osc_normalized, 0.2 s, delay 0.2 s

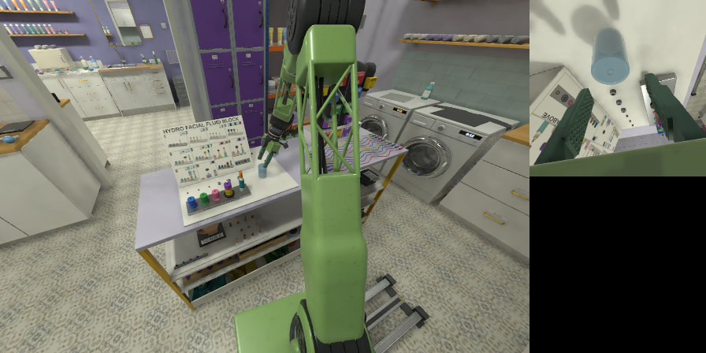R 758 -20 956, -2 40 -92, -99 -12 -3, 66. Base. Head -16 40. Camera 23 171 1495, 74 -21 -64, -27 -96 0

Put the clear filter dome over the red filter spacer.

[0.016, -0.012, 0.005, -0.189, -0.094, 0.298, -0.27, 0.000, 0.000, 0.000, 0.000, 0.000]
